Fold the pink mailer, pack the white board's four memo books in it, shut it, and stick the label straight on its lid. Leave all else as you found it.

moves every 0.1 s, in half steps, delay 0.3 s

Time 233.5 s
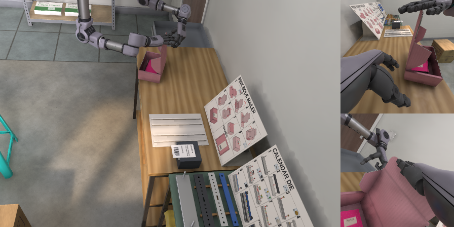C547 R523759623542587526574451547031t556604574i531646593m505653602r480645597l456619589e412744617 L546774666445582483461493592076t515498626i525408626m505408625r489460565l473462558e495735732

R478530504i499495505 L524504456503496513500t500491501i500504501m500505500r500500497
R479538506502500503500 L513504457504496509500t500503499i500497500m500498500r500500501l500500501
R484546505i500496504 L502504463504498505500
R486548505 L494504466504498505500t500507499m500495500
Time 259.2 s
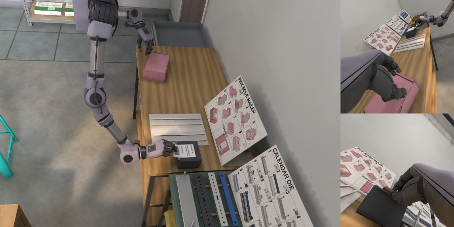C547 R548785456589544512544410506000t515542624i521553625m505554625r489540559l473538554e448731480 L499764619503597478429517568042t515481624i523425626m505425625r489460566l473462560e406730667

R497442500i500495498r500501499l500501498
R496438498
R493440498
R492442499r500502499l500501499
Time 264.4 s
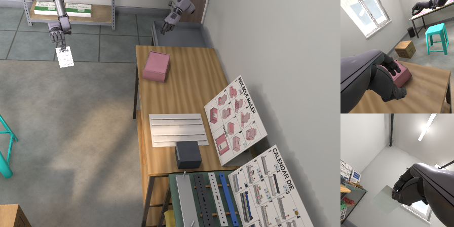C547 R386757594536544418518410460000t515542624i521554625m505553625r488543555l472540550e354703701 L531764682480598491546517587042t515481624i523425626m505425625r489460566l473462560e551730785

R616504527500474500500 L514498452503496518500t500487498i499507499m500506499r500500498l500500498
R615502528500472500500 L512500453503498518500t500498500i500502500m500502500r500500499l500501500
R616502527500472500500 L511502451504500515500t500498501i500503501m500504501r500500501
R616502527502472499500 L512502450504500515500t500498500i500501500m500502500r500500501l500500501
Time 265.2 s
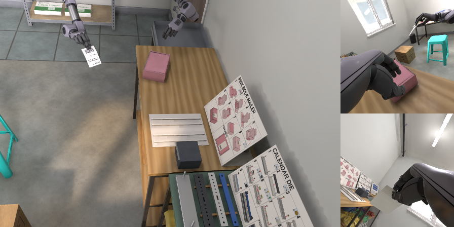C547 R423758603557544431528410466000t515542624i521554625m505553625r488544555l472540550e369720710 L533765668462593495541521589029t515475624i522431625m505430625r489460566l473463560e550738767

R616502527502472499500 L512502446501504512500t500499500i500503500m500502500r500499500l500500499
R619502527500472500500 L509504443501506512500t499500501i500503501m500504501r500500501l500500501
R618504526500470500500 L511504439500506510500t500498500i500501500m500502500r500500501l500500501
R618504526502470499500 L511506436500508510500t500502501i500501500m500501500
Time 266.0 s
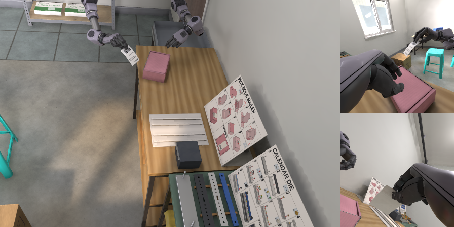C547 R477760616581544460540410481000t515542624i521554625m505553625r488544555l472540550e408741709 L538766641444583501543527586019t515470624i522436625m505436625r489460566l473463560e552740731

R619504525502470499500 L509510426500516507500t500494499i500503500m500502500r500500499l500500499
R610502522500472500500 L508508431499514506500t500499500i500501500m500501500r500500501l500501500
R567500515 L506506458500508503500t500495498i500502499m500503499r500500499l500500499
R523500507501492502500 Lt500503501i500498501m500500501r500500501l500500501
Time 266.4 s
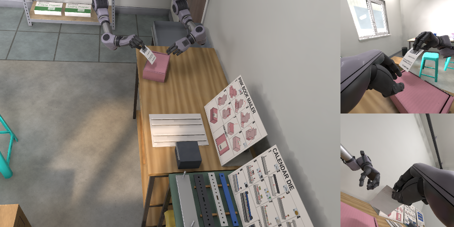C547 R504760622587544477542410489000t515542624i521554625m505553625r488544555l472540550e427744703 L540768626439579508550530582015t515468624i522438625m505437625r489460566l473462560e555733710

Li500498501
hold
hold
L502500499
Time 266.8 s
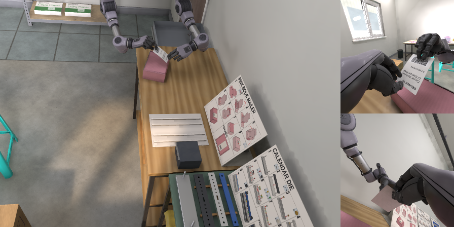C547 R515761625589544487544410494000t515542624i521554625m505553625r488544555l472540550e433744700 L541769619438578511553531579012t515465624i522439625m505439625r489460566l473462559e556728702

hold
hold
R502500499
hold
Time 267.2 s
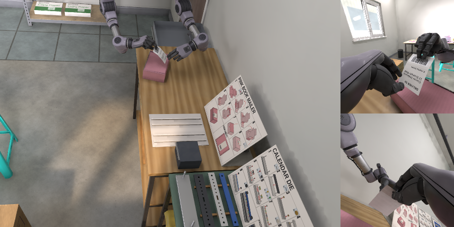C547 R515761625589544487544410494000t515542624i521554625m505553625r488544555l472540550e433744700 L541769619438578511553531579014t515467624i522438626m505438626r489460566l473462560e556728702

hold
hold
R503508500
R507518502497500500500
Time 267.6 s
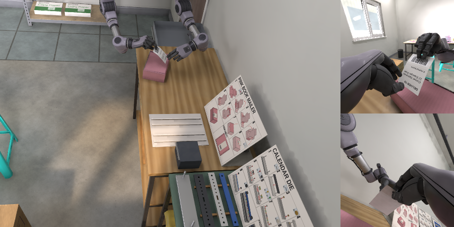C547 R516761625589544487544410494000t515542624i521554625m505553625r488544555l472540550e433744700 L541769619438578511553531579014t515467624i522438626m505438626r489460566l473462560e556728702

R508522504 L502500499
R505520504497500500500
R503520500
R500522500498500501500
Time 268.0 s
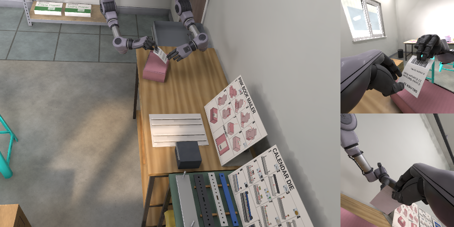C547 R516763626589544487544410495000t515542624i521554625m505553625r488544555l472540550e435743699 L541769619438578511553531579014t515467624i522438626m505438626r489460566l473462560e557728702

R498520501
R496520501
R494520499
R491522502 L499502498
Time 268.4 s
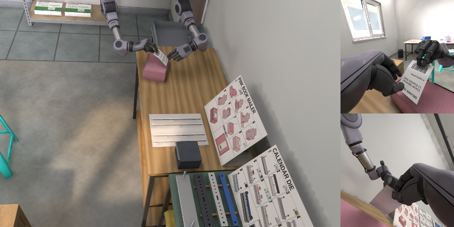C547 R517768626589544486544410496000t515542624i521554625m505553625r488544555l472540550e435743698 L541769619438578511553531579014t515467624i522438626m505438626r489460566l473462560e557728702

R487526503 L499504498
R482528503 L497506500
R481530502 L498510501
R482530503 L498512501
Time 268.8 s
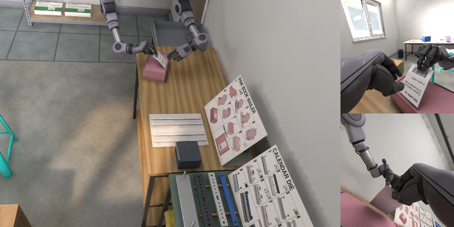C547 R515772626589544486544410496000t515542624i521554625m505553625r488544555l472540550e434743697 L541769618438578511553531579014t515467624i522438626m505438626r489460566l473462560e557728702

R485528504 L497512500
R488524501 L496512501
R493522500 L496514501
R496520501 L496514501
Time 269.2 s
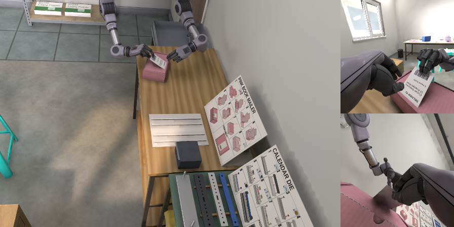C547 R512778627589544486544410496000t515542624i521554625m505553625r488544555l472540550e433744695 L541771619438578511553531579014t515467624i522438626m505438626r489460566l473462560e556728701

R498512501 L497508500
hold
R500500500
hold
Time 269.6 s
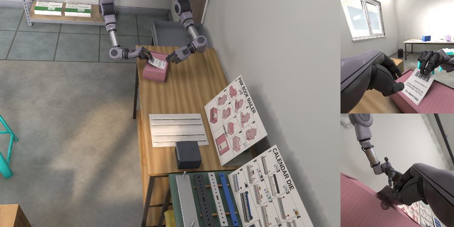C547 R510783627589544486544410496000t515542624i521554625m505553625r488544555l472540550e433743693 L539774619438578511553531579014t515467624i522438626m505438626r489460566l473462560e556728701

hold
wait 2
R498502501
hold
hold
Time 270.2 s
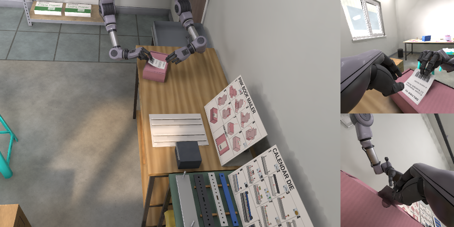C547 R510783627589544486544410496000t515542624i521554625m505553625r488544555l472540550e433743693 L539774619438578511553531579014t515467624i522438626m505438626r489460566l473462560e556728701

hold
L485514504
L470526507
L466530508
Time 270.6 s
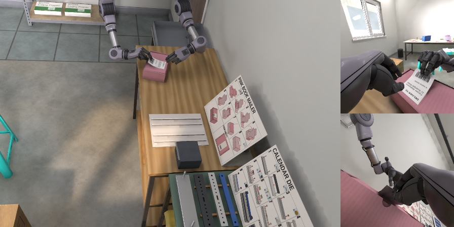C547 R510784627589544486544410496000t515542624i521554625m505553625r488544555l472540550e433743693 L539774619438578511553531579014t515467624i522438626m505438626r489460566l473462560e556728701

L472526506
L480524503
L482524503
L490522503
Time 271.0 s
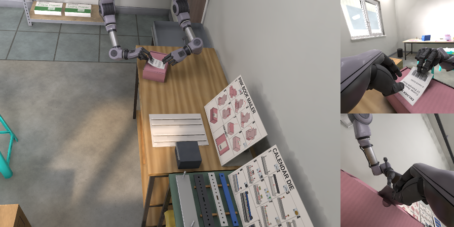C547 R510784627589544486544410496000t515542624i521554625m505553625r488544555l472540550e433743693 L534779620438578511553531579014t515467624i522438626m505438626r489460566l473462560e553729702

L494522502
L497518500
L497512500
L498510501
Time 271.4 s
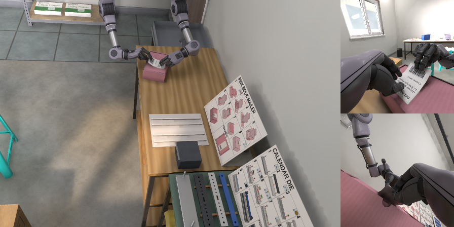C547 R510784627589544486544410496000t515542624i521554625m505553625r488544555l472540550e433743693 L531785621438578511553531579014t515467624i522438626m505438626r489460566l473462560e551730702

Lt497503501
Lt496504501
Rt501506498i500496499m500497499 L494504502t495505501
R500498500t500502499i500499499m500499499 L494494502t494505501
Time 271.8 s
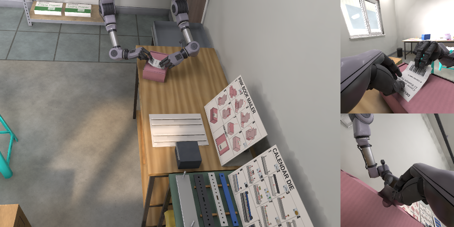C547 R510784627589544486544410496000t515542624i521554625m505553625r488544555l472540550e433743693 L531786620438578511553531579012t518465624i522438626m505438626r489460566l473462560e551729701

R503496500t500499500i500501500m500501500 L491484502t494505501
R504494499 L482484503
R506492498 L475492504t501500500
R504494499t500499500 L469498506t503498500
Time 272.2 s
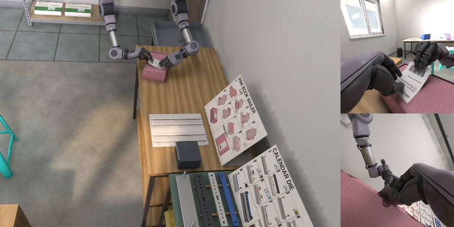C547 R510783627589544486544410496000t515542624i521554625m505554625r488544555l472540550e433744693 L530784621438578511553531579016t513469625i522438626m505438626r489460566l473462560e550730702

R504496499t500498500i500501500m500501500 L471500505
R506496501t500494500i500505500m500505500 L481506505
Rt500496500i500502500m500502500r500499503l500499503 L491514502
R504500499t500494500i500504500m500504500r500498504 L496518501
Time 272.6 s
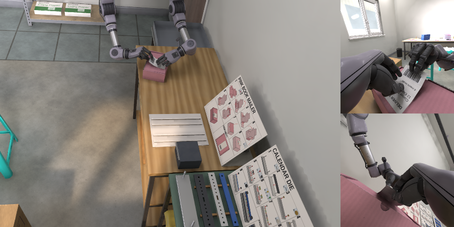C547 R511782627589544486544410496000t515540624i521555625m505555625r488544555l472540550e434743694 L524783622438578511553531579015t515469625i522438626m505438626r489460566l473462560e546733705

R503500498t500492500i501505500m500505500r500499505l500499504 L497518500
R502498499t500493500r500499505l500499504 L498516501t499502500
Rt500494500r500499505l500499504 L498514501t497503500
Rr500498504l500499504 L496512501t495504500
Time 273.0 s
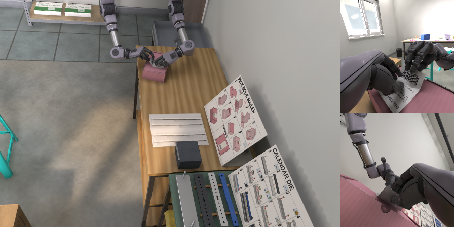C547 R512782627589544486544410496013t515532624i522560625m505560625r488542560l473539554e434743694 L523786622438578511553531579013t517466624i522438626m505438626r489460566l473462560e545733704

Rm500501500r500499503 L496512501t494505501
Rt500499500 Lt494506501
Rt500501500 Lt493506502
Lt492507502
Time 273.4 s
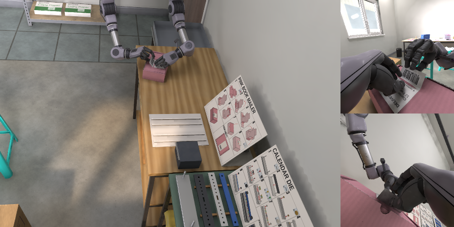C547 R512782627589544486544410496021t515527624i522563625m505563625r489540565l473538559e434743694 L523787622438578511553531579011t519465623i522438626m505439625r489460566l473462560e546732704

Rt500502500 Lt491508502
Rt500502501 Lt490509501
Lt489509501
Rt499502500 Lt489510501
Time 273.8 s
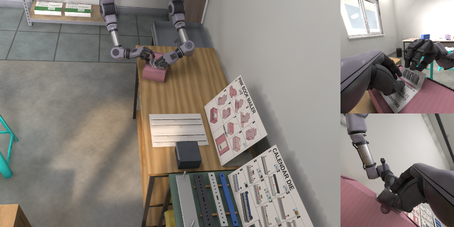C547 R512782627589544486544410496020t515528624i522563625m505563625r489540566l473538559e434743694 L523786622438578511553531579011t519465624i522438626m505438626r489460566l473462560e546732704

R497500500t499502500 Lt488510502
hold
Lt487511501
Lt486511501
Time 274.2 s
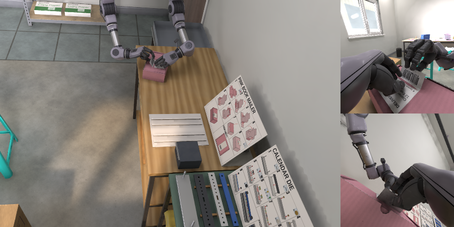C547 R512782627589544486544410496019t515530625i522563625m505563625r489540566l473538559e434743694 L523786622438578511553531579012t518465624i522438626m505438626r489460566l473462560e546732704

Lt486512501
R497498500 Lt485512501
R494498499
R491498502t500501499i500501500 Lt485513501
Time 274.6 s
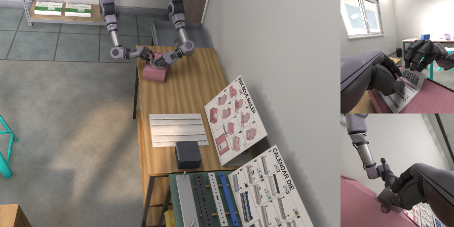C547 R512782627589544486544410496018t515530625i522563625m505563625r489540566l473538559e434743694 L523786622438577511553531579012t517466624i522438626m505438626r489460566l473462560e545732704

R488498501 Lt484513501
R484496502t500501498i500502500m500502500 Lt484514500
R477494503
R468490504t500504498i500503500m500503500 Lt484514500
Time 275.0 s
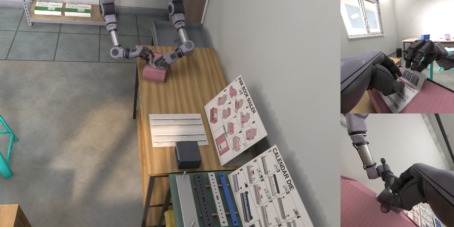C547 R511782627589544486544410496022t515527625i522564625m505563625r489540566l473538559e433743694 L522786621438577511553531579013t517466624i522438626m505438626r489460566l473462560e545732704

R462488506t501505498i500503500m500503500 Lt484517501
R453486508i500504500m500504500 L501504504t485519502
R445484507501498502500t502505498i500504500m500504500 L499488506t486521502
R437478503502498503500t502505498i500503500m500503500 L490482507t489521502
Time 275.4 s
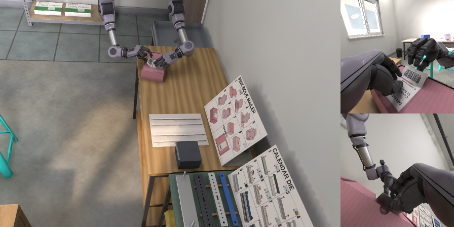C547 R507780627589544486543410496031t514521625i522567625m505567625r489540566l473538559e430744696 L522786621438577511553531579009t514462622i522438626m505438626r489460566l473462560e545732704

R429472496502498506500t501501498i500505500m500505500 L480486507t492517501
R420470494503498508500t501500499 L464492510t500508501
R412466490504498509500t500494500i501506500m500506500 L450492508t511490501
R430472491t500493501 L456496506t513486500
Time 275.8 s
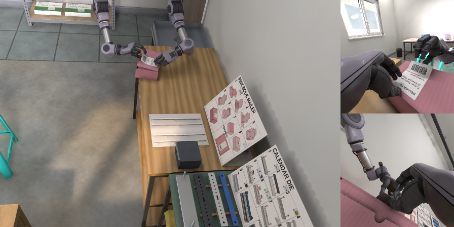C547 R494776628588546487546411496032t516525623i523571625m505572625r489540566l473538559e419743699 L521783622439578511553531579028t501482625i522438626m505438626r489460566l473462560e543734706

R466486496501498502500t500493501 L477498503t509488499
Rt500494501 Lt504494499
R506502501
Rt500498501
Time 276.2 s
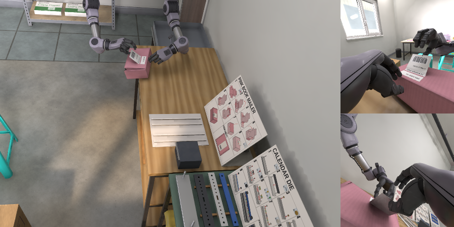C547 R479770626586550490550413495045t516517623i523577625m505577625r489540566l473538559e406741699 L512782623438578511553531579017t513471625i522438626m505438626r489460566l473462560e537736709

hold
Rt499500500
R500502500t499501500
R500502500
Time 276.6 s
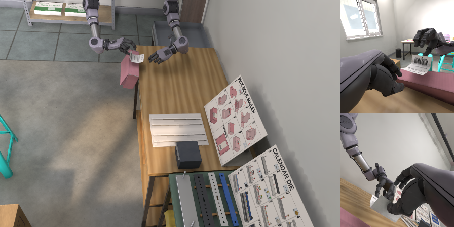C547 R480770626586550490550413495049t515514624i523577625m505577625r489540566l473538559e406741699 L512782623438578511553531579015t515468625i522438626m505438626r489460566l473462560e537736709

Rt500501500
Rt500501500
Rt500501500
Rt500501500
